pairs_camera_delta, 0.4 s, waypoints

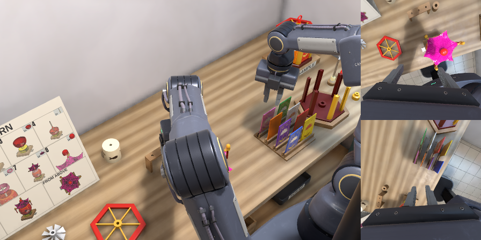R 271 -62 1317, 1 68 73, 92 29 -27, 24. L 11 88 1152, 1 69 72, 97 -18 16, 92. Base. Camera 1160, -1 -69 -72

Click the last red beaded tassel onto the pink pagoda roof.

R: position x=+0 y=+0 z=+0 | L: position x=-51 y=+25 z=-41 rotation rx=-0.1 ry=+0.0 rz=+0.0 grip=+18 | base forward=+0 left=+0 turn_left=+0.0
